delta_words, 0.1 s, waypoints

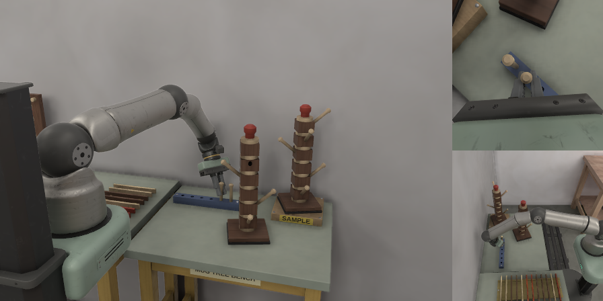R -15 611 1328, 26 87 -43, -85 0 -53, 10. Base. Camera 1391, 0 32 95, 100 -1 0

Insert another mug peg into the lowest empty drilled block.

R up 30 near 3 cw 1 close 10 B500499500
